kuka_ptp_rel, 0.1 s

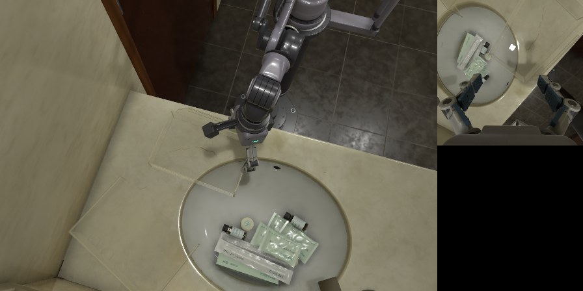R joints 7 17 120 -3 79 -127, 477 -73 961, 18 -8 -98, -86 -50 -12, 106. Camera 695 -62 1712, -27 -8 -96, -27 96 0

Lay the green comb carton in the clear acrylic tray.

PTP_REL {A1 -0.93, A2 3.07, A3 1.38, A4 0.17, A5 -1.97, A6 4.11}
GRIP(65.9)
